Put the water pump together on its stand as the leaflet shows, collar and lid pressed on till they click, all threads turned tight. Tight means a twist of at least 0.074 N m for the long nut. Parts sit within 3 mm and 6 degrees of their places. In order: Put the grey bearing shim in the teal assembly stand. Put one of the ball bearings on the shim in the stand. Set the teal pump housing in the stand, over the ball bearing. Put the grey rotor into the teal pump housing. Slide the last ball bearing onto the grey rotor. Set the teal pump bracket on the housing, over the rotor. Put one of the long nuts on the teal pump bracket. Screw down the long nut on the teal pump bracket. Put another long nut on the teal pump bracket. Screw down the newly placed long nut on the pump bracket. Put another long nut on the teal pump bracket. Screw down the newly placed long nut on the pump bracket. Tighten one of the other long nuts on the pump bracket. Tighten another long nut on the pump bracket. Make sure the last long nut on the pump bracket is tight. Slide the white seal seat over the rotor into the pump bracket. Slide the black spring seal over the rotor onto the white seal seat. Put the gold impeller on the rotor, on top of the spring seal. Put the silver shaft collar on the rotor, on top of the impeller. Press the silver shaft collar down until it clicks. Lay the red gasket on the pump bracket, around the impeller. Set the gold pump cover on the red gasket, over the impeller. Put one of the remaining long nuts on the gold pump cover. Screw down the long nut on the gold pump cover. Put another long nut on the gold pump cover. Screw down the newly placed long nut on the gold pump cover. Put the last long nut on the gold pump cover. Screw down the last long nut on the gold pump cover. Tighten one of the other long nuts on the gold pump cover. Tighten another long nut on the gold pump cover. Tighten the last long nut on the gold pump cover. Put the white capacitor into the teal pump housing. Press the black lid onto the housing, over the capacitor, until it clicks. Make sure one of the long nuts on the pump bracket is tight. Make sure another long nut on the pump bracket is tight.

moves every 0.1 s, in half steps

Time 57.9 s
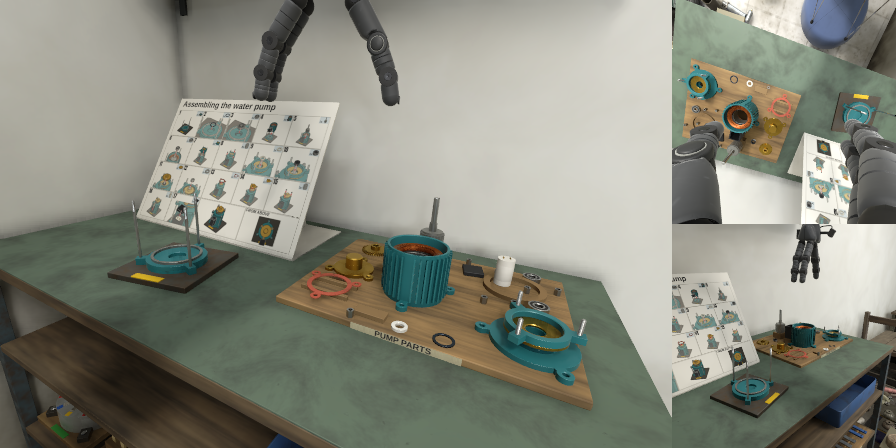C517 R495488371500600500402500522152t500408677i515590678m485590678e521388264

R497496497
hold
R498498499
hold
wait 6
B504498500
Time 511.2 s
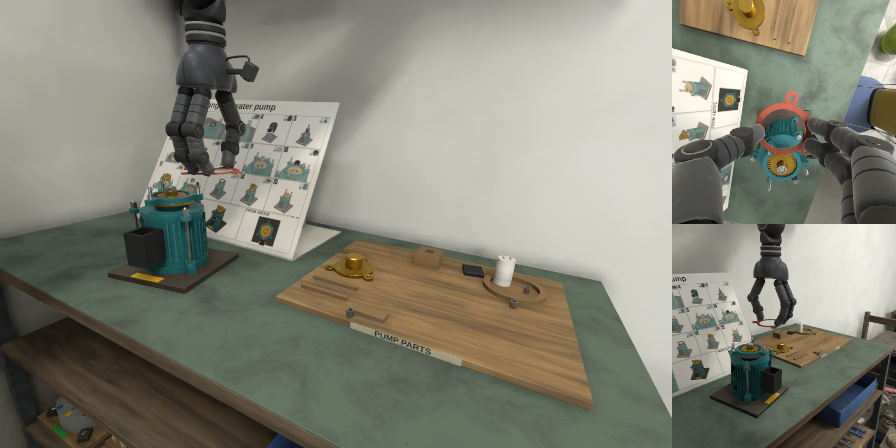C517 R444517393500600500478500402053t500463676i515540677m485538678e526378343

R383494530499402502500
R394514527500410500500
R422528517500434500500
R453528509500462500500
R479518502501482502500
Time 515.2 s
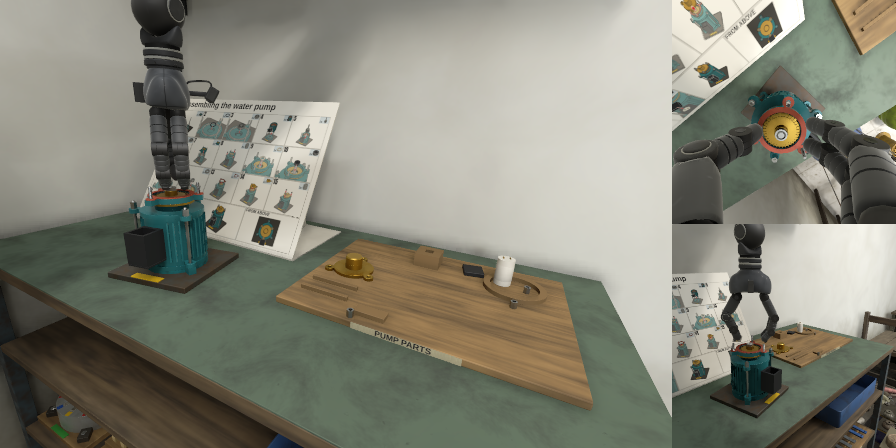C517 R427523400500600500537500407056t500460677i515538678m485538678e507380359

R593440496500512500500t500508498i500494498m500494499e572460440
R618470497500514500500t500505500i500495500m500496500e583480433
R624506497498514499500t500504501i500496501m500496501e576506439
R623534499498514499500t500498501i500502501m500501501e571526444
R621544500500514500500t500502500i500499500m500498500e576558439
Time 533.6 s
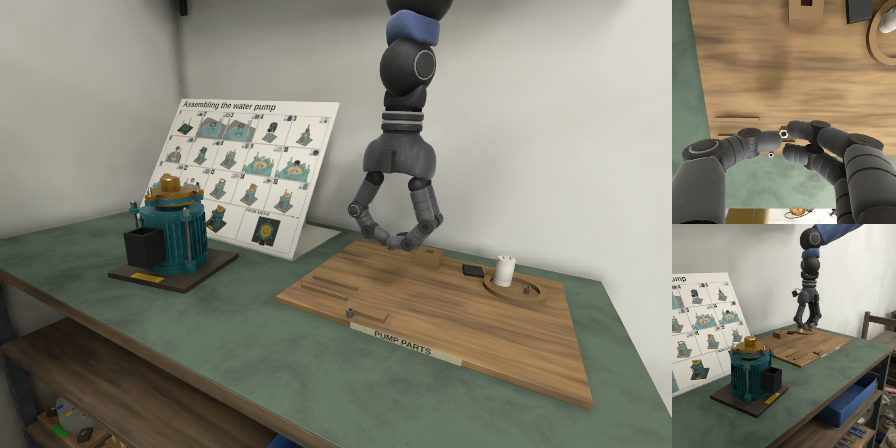C517 R521545374500600500587500452002t500486659i515512660m485509659e564404290

R367464513499472502500e474486565
R366464515500470500500e470490573
R369466513500470500500t500503499e463492577
R368466515499472502500e457488581
R368466515498472501500
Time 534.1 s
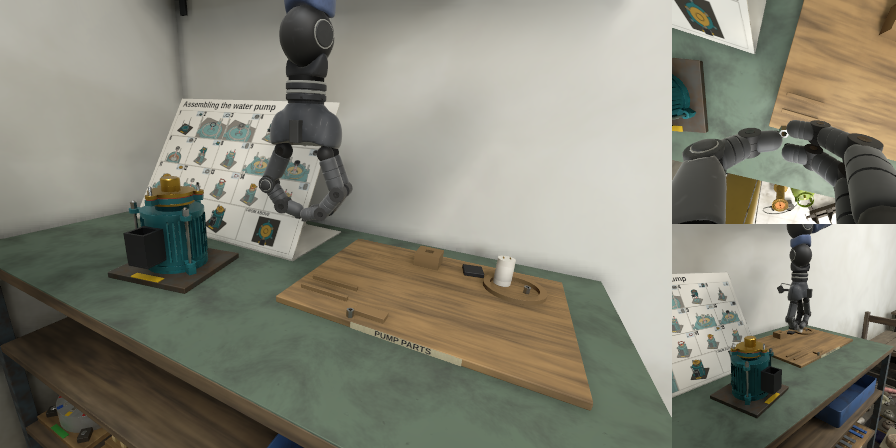C517 R485536378500600500597500477001t500486659i515512661m485508659e554400311

R367466513498472501500t500502499i500496498
R364466514499472502500e444490584
R367468513500472500500e437486586
R367468513500472500500e431486586
R366470515499472502500e423488586
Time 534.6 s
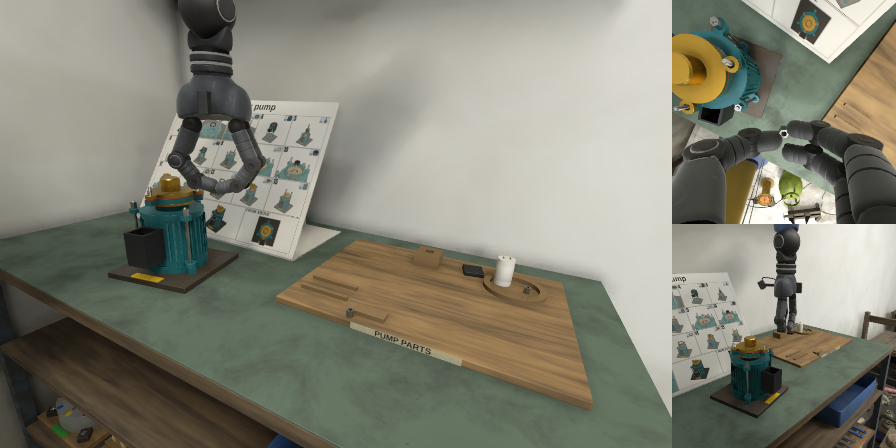C517 R449528383500600500600500504001t500486659i515512661m485508659e536396336

R366472515499470502500
R371478512500472500500
R391488509500476500500
R425506507499484502500
R458512502499492502500
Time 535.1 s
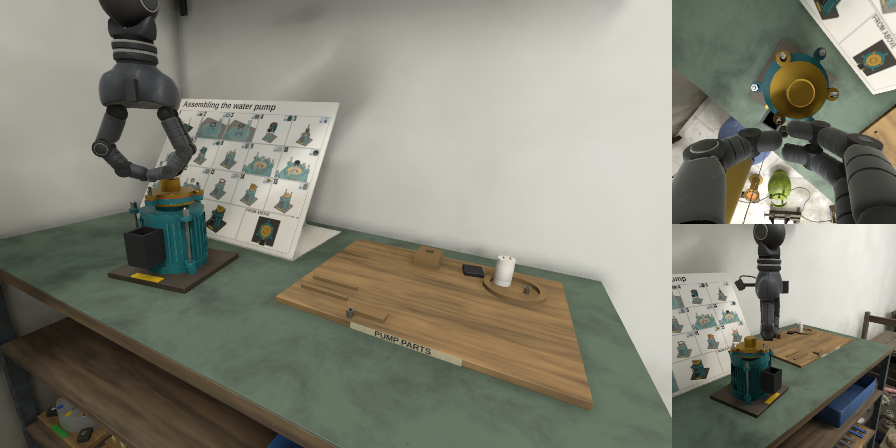C517 R422526386500600499597500524001t500486659i515512661m485508659e515395355

hold
R496498499
hold
R496498499
hold
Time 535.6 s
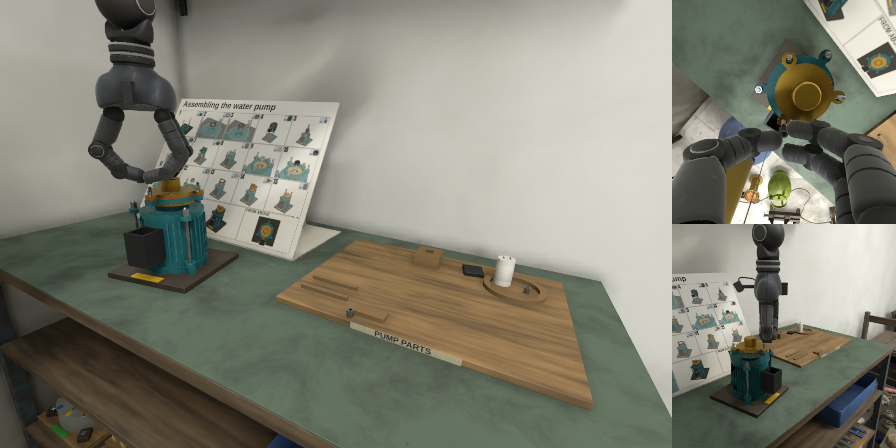C517 R421527386500600499597500525001t500486659i515512661m485508659e513396356

hold
R496498499
hold
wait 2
R499504498
R499508498
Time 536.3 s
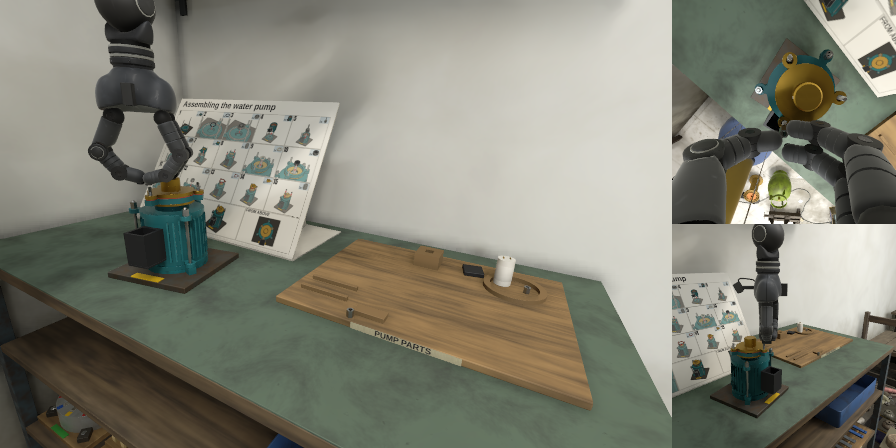C517 R421528386500600499597501525001t500486659i515512661m485508659e513397356

R499508498
R499504498e502500499
R499502498
R500498500
R498500501
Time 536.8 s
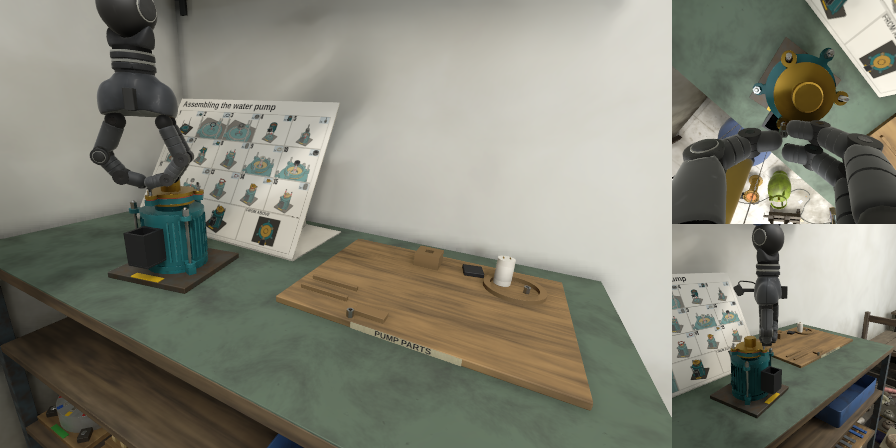C517 R421529386500600500597500525001t500486659i515512661m485508659e513397357

hold
hold
R496498499
R495500496
hold
R499500498
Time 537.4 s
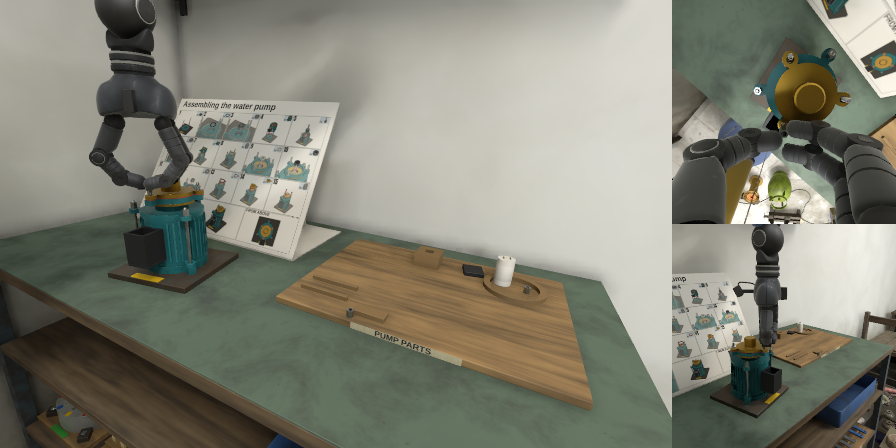C517 R421529386500600499597500525001t500487659i515512661m485508659e513398357

R499502498
R499506498
R498506499
R498506499
R498504499500504500500
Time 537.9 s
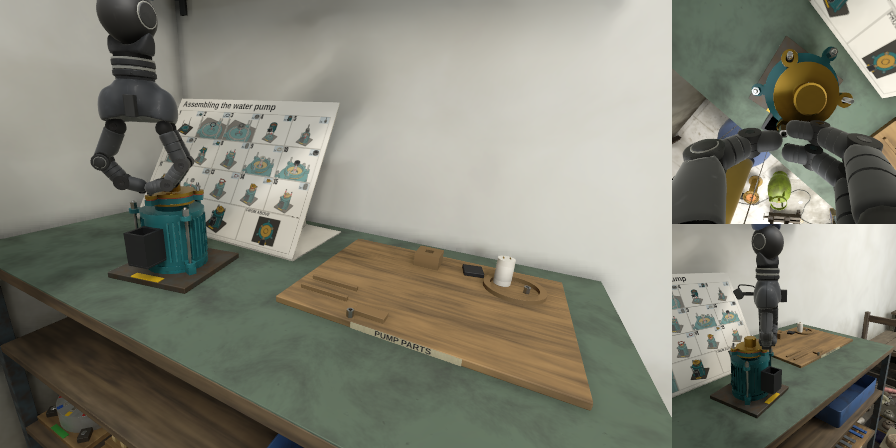C517 R421531386500600499597501525001t500487659i515512660m485508659e513399357

R496502499500534500500
R494498500501566498500
R494498500501584498500
R491498502502590501500e506522495
R493498502502594501500e506518495
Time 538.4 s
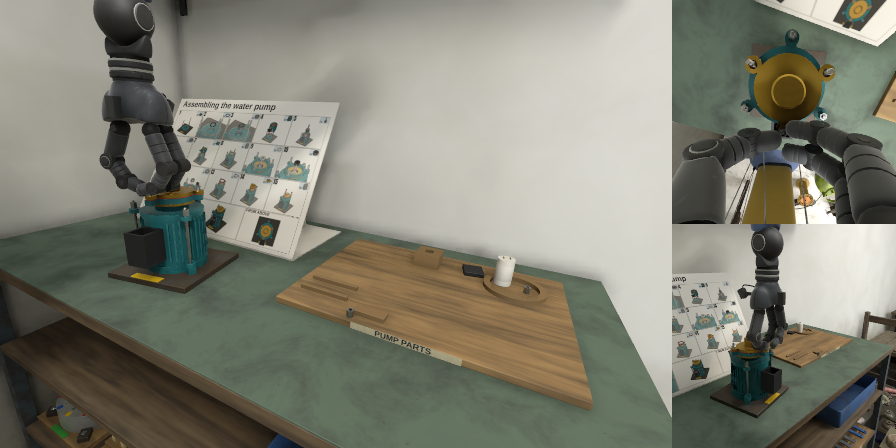C517 R420532386499600500594500467001t500486659i515511660m485508659e513404356

R493498502500596500500
R495498503500592500500
R495498503501582498500
R496498501501564498500
R498498499500534500500
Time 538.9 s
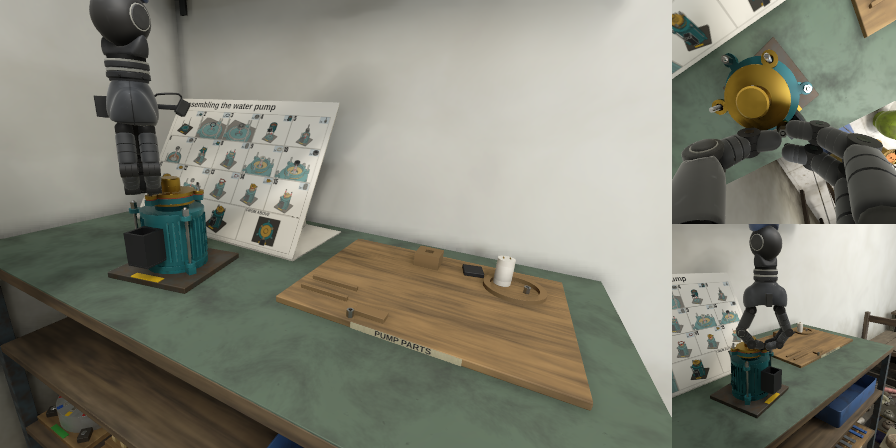C517 R418532387500600500544500410002t500485659i515511660m485508659e514409356

R499498498500510500500
hold
hold
Rt500502499i500498499
R501498498500498500500t500501500i500499500
R501498498500496500500t500499500i500501500m500501500
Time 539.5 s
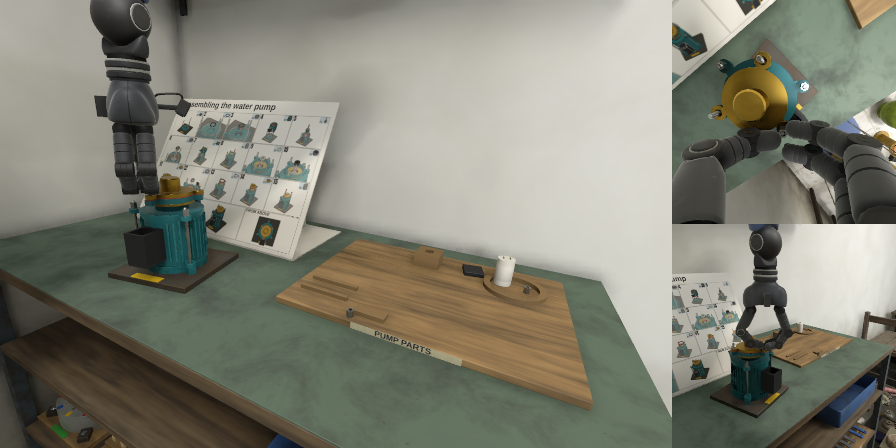C517 R418532387500600500540500409002t500485660i515511660m485508659e514410356

R501498498500492500500t500497500i500503500m500503500
R501498498500476500500t500496500i500504500m500504500
R501500502500454500500t500495499i500506500m500507500e498488501
R503500505500434500500i500504500m500506500
R503500505500424500500t500500499m500505501
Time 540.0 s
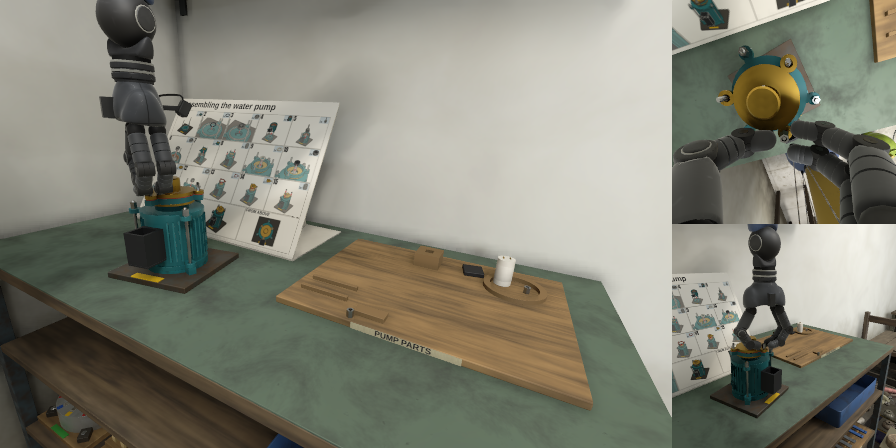C517 R420532388500600500573500431015t500479659i515517660m485516659e514407356

R503500503500436500500
R499496504500454500500
R486498504500474500500
R476498503
R484498491
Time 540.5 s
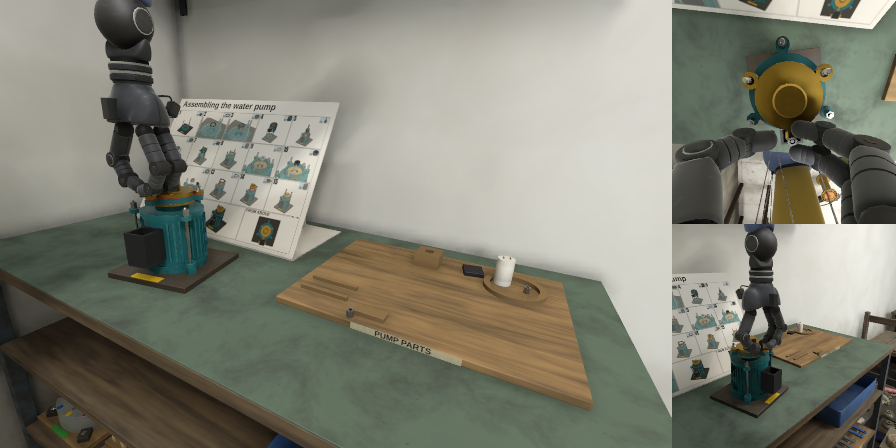C517 R417532389499600499590500456014t500481658i515518660m485517660e511405358

R496498478e505498497
R495498474
R487496473i500499499
R474494482
R476498491
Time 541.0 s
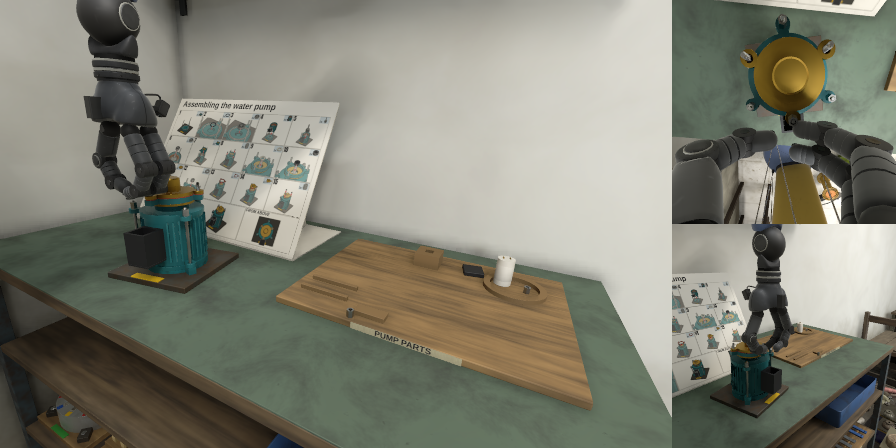C517 R414532384499600500590500455015t500481658i515519661m485517660e510405359

R521498492i500498499
R568498489i500497499
R551498498
R504498514i500499500
R484498526501500498500i500500501
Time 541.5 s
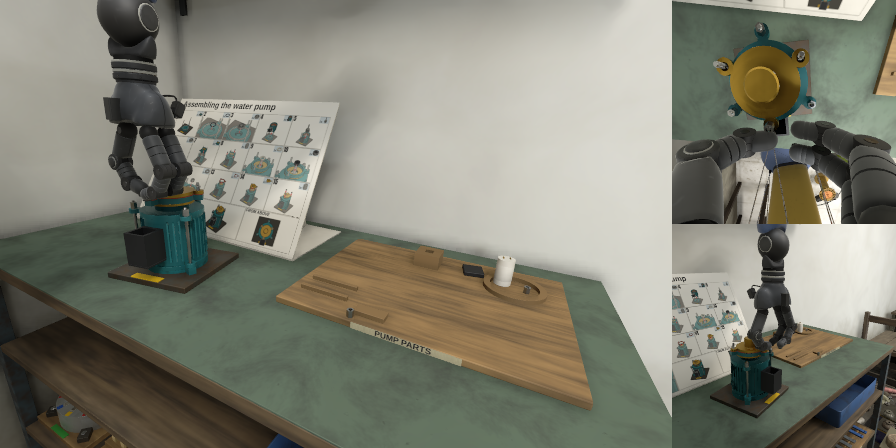C517 R422532384499600500590501456013t500481658i515517660m485517660e516405354

R488498532i500501500
R505498531t500501500
R512498522
R487496509t500503499e487496509
R459496496
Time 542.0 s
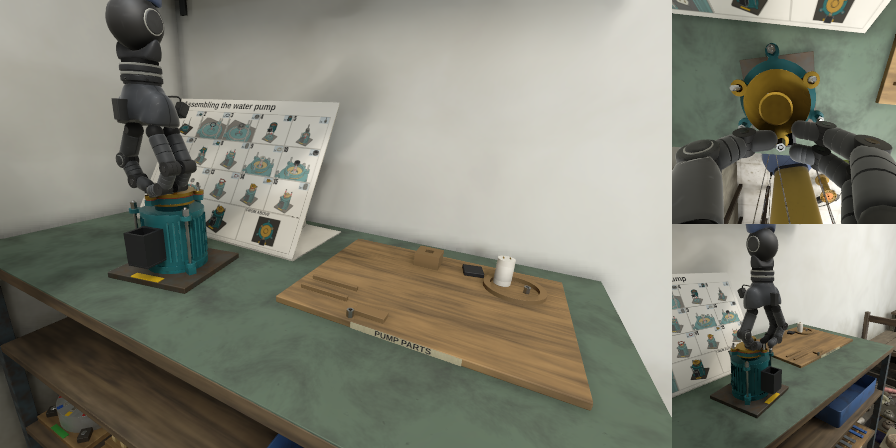C517 R420532390499600500590500456014t500481659i515518660m485517660e514404356

R462498487
R487502475t500499500
R495496474t500499500
R489496474i500498500
R474496482
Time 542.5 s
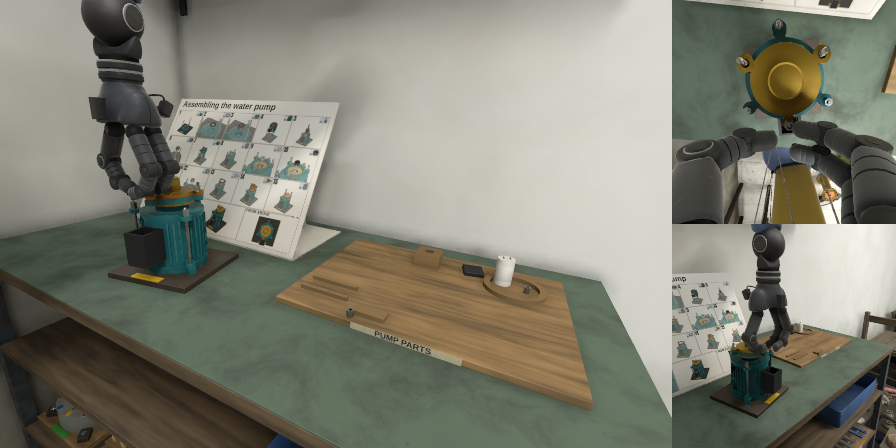C517 R416532384500600500590500455015t500481658i515519660m485517660e511405358

R475498493
R521498492i500497499
R567498491
R551496498
R504496514i500501500
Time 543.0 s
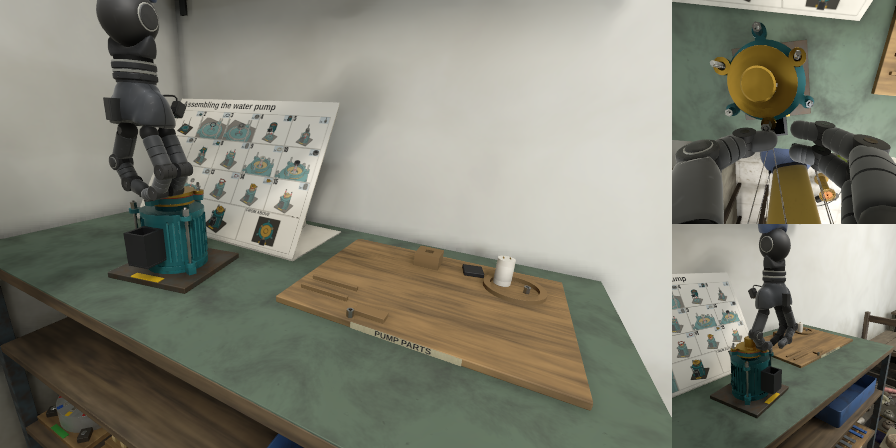C517 R423532383499600500590501456014t500481659i515517660m485517660e517405354

R484498526i500501500
R488498532e489492509
R505498531t500501500e500494500
R513498520e508500494
R500496506t500503499e502500499
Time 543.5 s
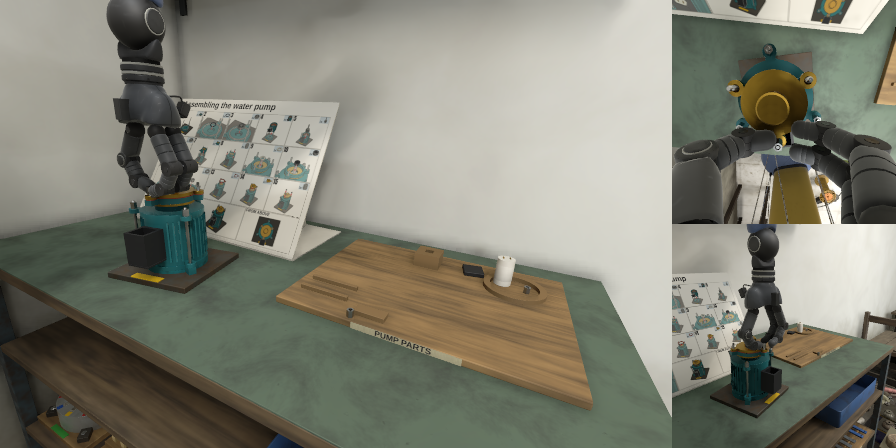C517 R423533390500600500590500456015t500479659i515518660m485517660e515404355

R483498493
R479496492t500503499
hold
Rt500501500
Rt500499500
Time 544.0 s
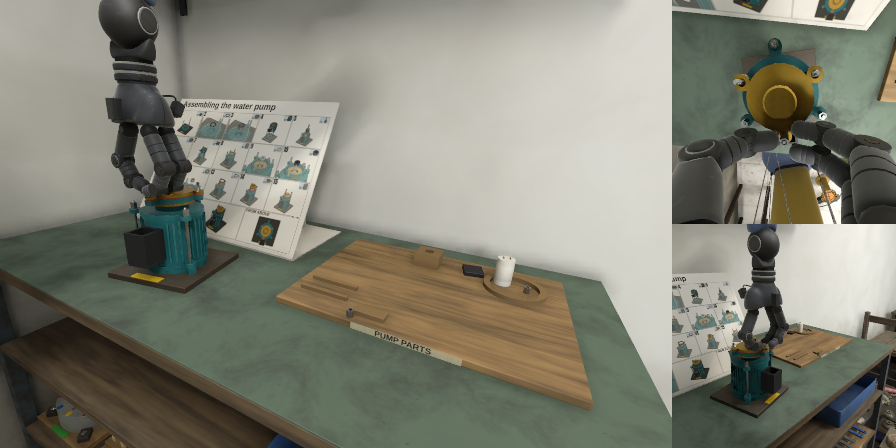C517 R420532389500600500590500456012t500482658i515518660m485517660e513404357

hold
hold
hold
R499496498
hold
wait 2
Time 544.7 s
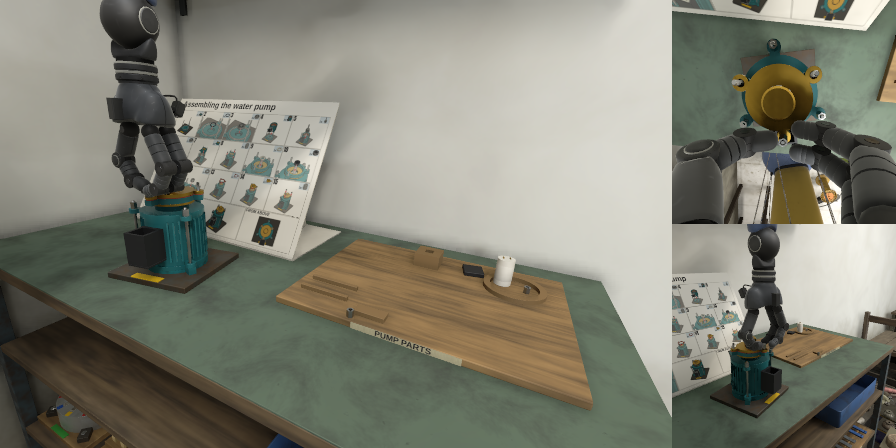C517 R420532389500600500590500456013t500481658i515518660m485517660e513404357

R482498503
R470498504
R479498492
R496498478
R496498472
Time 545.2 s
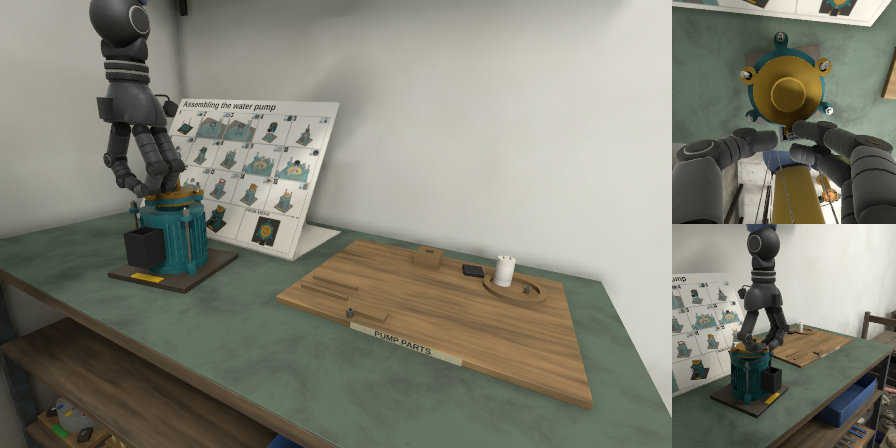C517 R417532387500600500590500455014t500481658i515519660m485517660e511405358

R485498473
R472498481i500497499
R474498490
R521498492
R568498489i500496499
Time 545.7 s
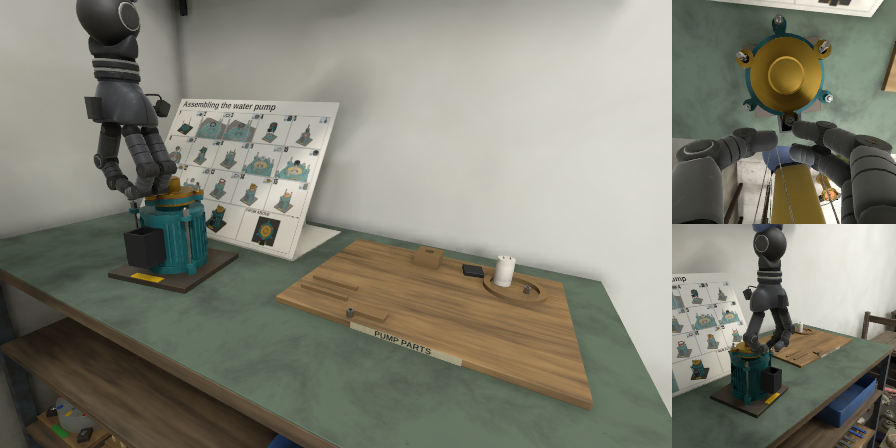C517 R418532383500600500589500455014t500481658i515518660m485517660e511406358

R551498498i500497499
R505498512i500499500e498496501
R484498526i500501500
R488496534t500499501
R504496530
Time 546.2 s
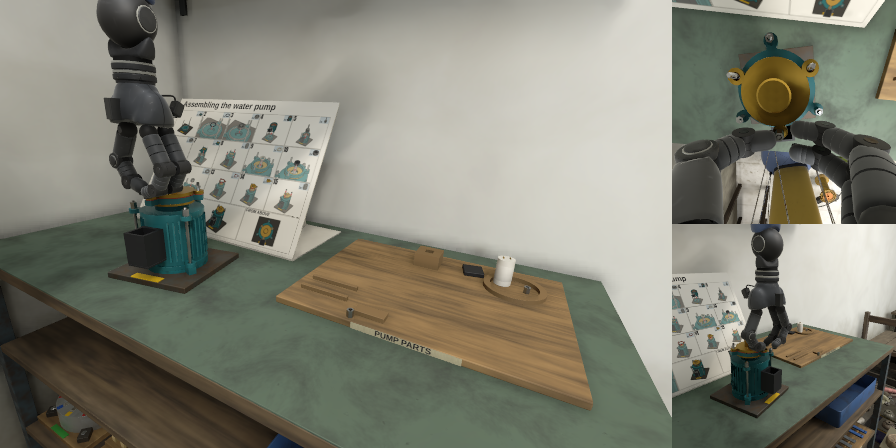C517 R421532388500600500590500456015t500480659i515517660m485517660e514405356

R511498520
R487498509
R459496498t500502499
R464496487
R486498477
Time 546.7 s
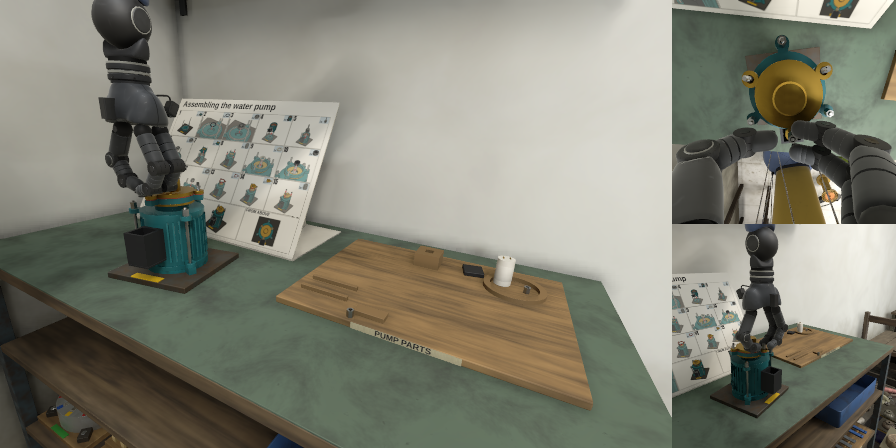C517 R417532388500600500590500455014t500481659i515518660m485517660e511405358

R493498473
R488498471
R476498482
R474498490i500497499
R519498491
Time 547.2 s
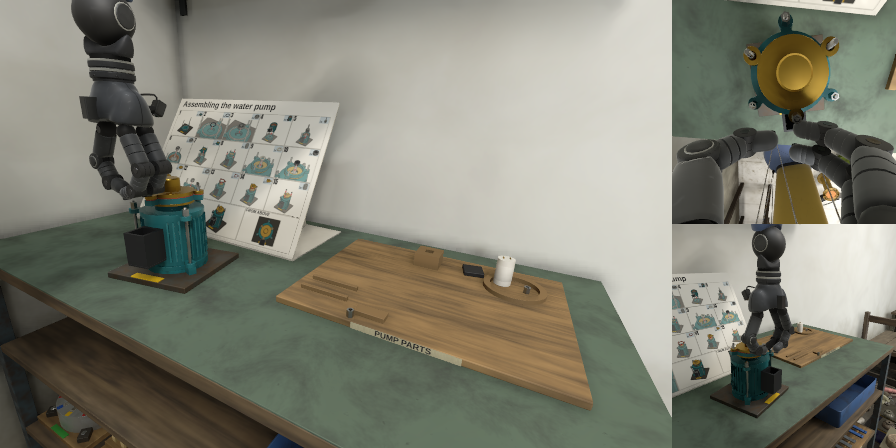C517 R414532384500600500590500455014t500481658i515519661m485517660e509406359

R565498490i500496499e563490456
R551498498
R504498514i500501500
R484498526i500501500
R490496533t500499501
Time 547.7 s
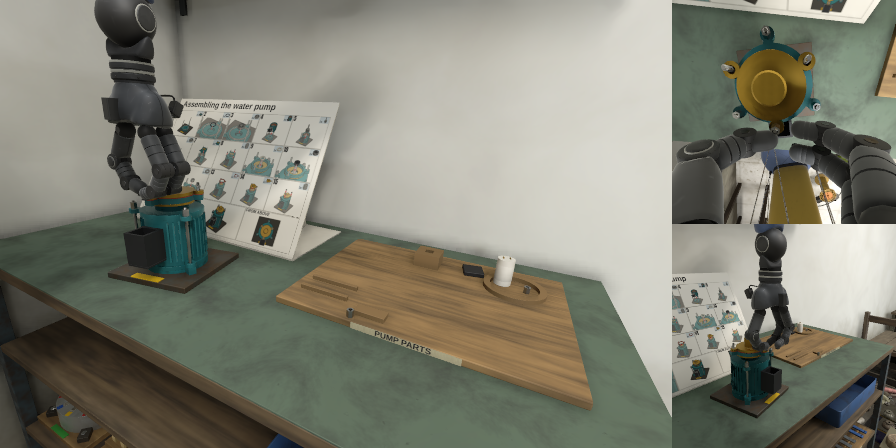C517 R421532386500600500590500456014t500481659i515517660m485517660e515405356

R505498531t500499500
R510498522
R487498509
R459496498t500502499
R465496485t500501500
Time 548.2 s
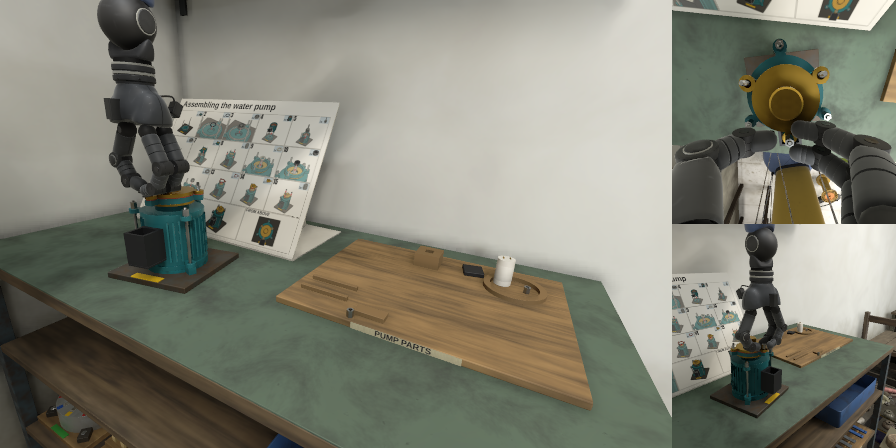C517 R418532389500600500590500456014t500481658i515517660m485517660e512405358

R486496477
R493498473
R485498473
R474498482
R476498491i500497499
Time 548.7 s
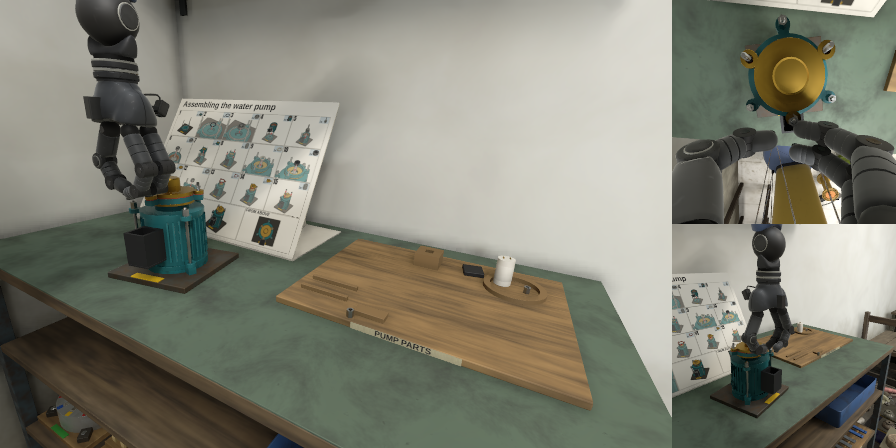C517 R414532384500600500590500455015t500481659i515520661m485517660e510406359

R519498491i500496499e521494485
R565498490e561490457
R551498498i500498499e545496467
R507496512i500501500
R484498526i500501500
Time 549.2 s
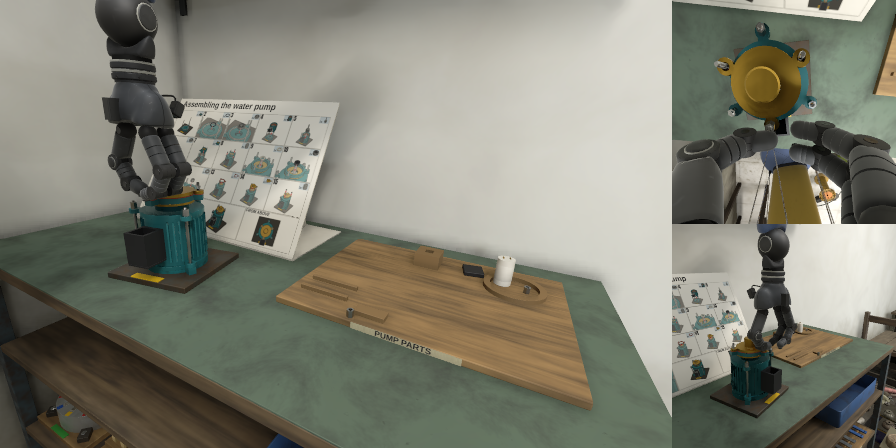C517 R422532384499600500590501456014t500481659i515517660m485517660e516405355

R486498533
R492498527
R494498515
hold
R494496498
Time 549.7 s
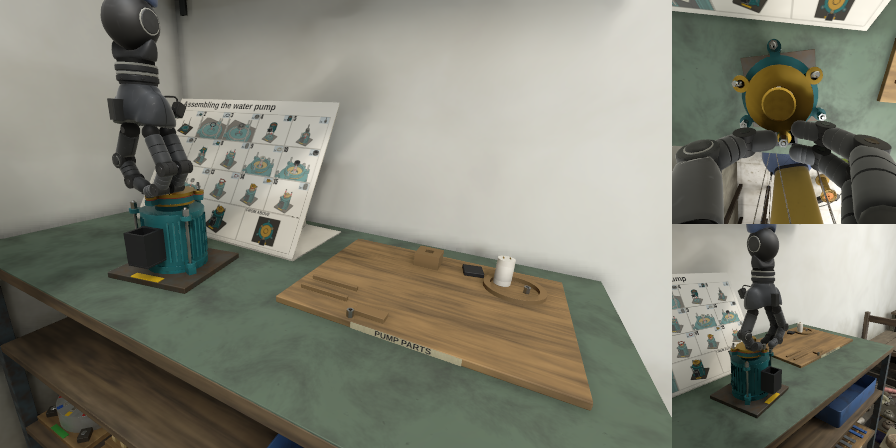C517 R420533389500600500590500456014t500481659i515517660m485517660e513405357

hold
hold
hold
hold
R485498502
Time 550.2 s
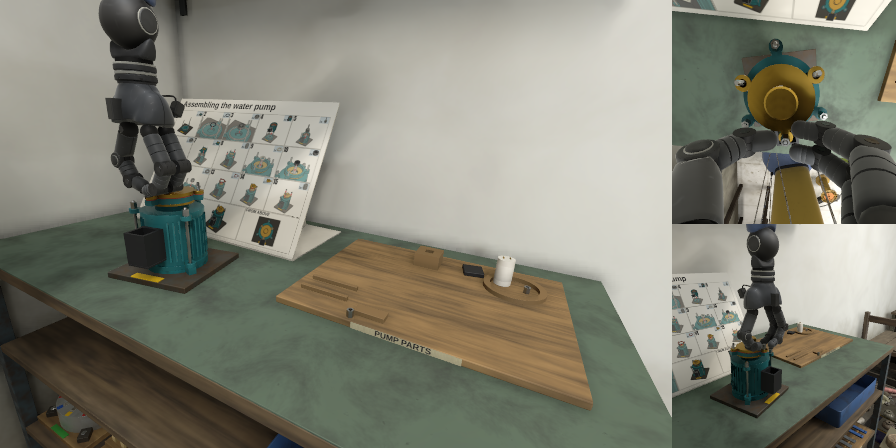C517 R420532389500600500590500455014t500481659i515517660m485517660e513405357

R475498501
R482498490
R496498480
R494498471
R484498470
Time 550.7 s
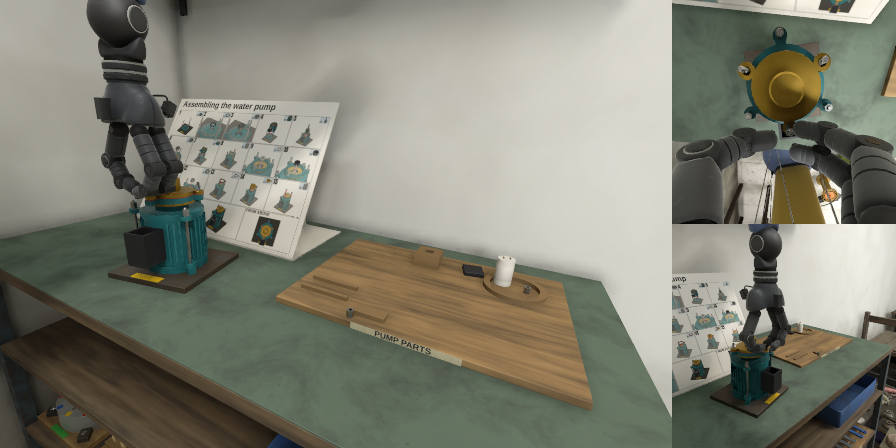C517 R417533386500600500590500455015t500481659i515520661m485517660e511405358

R473498479
R474498490i500497499
R519498491i500495499
R567498491e561488457
R551496498i500497499
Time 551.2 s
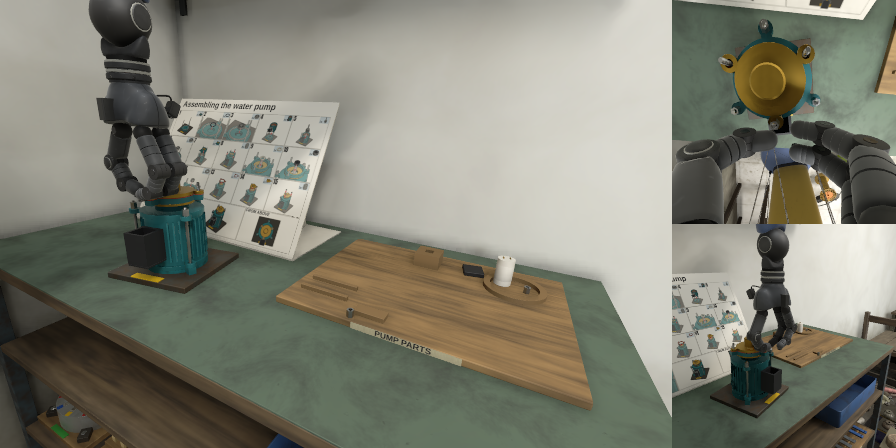C517 R422533383500600500590500455013t500481659i515516660m485517660e515405355

R505496512i500501500
R484498526
R488498532
R504498528
R511498518t500502499
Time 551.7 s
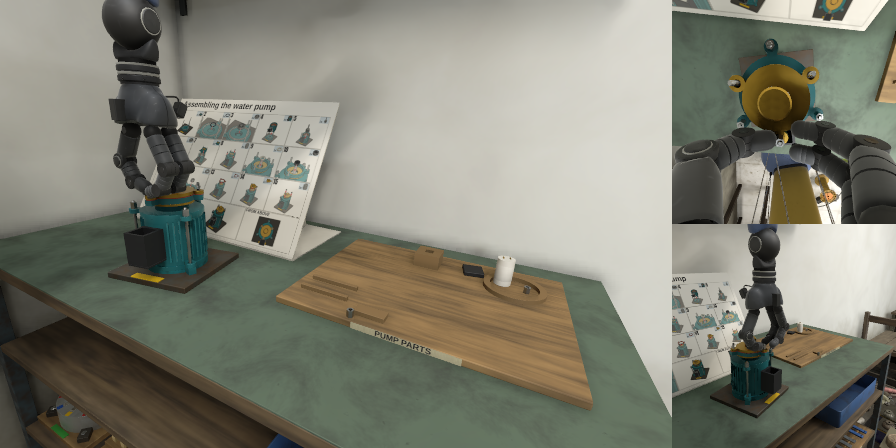C517 R422533389500600500590500456015t500480659i515517660m485517660e514404356

R499496504
R483496495
R479496494t500502499
hold
Rt500499500
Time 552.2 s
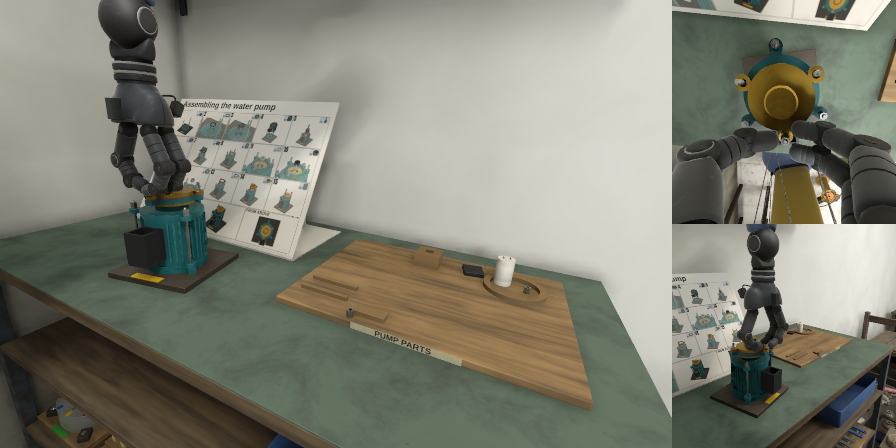C517 R420532389500600500590500456013t500482658i515517660m485517660e513405357

Rt500499500
R501498498500494500500
R499496489500458500500t500502499i500498499m500498499
R499496481500420500500t500503500i500498500m500498500
R500496485500404500500t500503499i500498499m500498499e498476501
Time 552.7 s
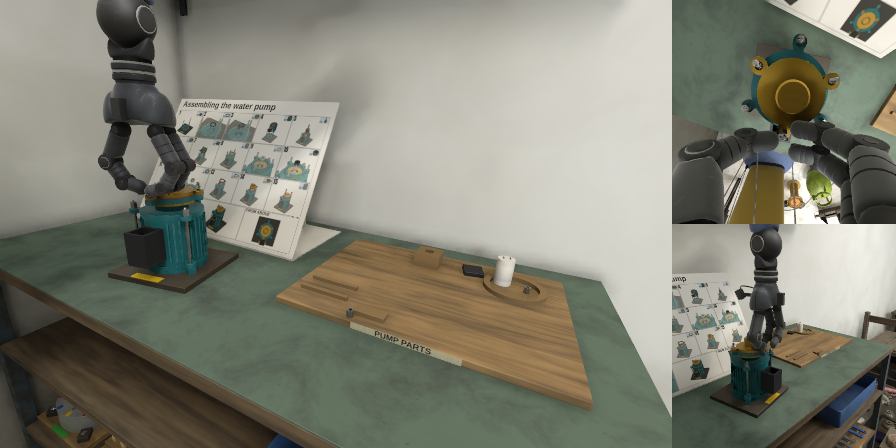C517 R420532387500600500600500494010t500483658i515516660m485516660e513403357

R502496494500406500500t500504498i500496498m500496498
R501498498500440500500t500506497i500494498m500494498
Rt500506497i500494498m500494498
R498500499t500506498
R498500499500506500500i500494498m500497499
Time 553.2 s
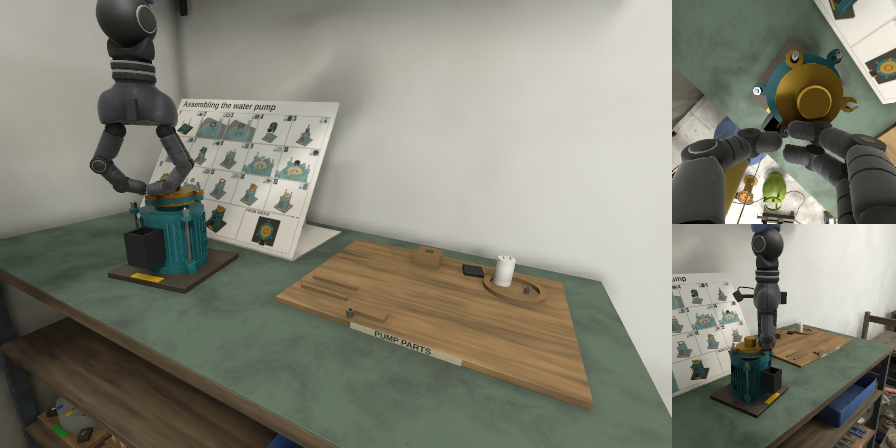C517 R421532386500600500596500529002t500487657i515513659m485509657e512399357

R496500499500538500500t500506498
R494500498500574500500t500506497i500493497m500498499
R492500500500592500500t500507497i500492497m500498500
R494500500500596500500e503524497
R493500502500596500500
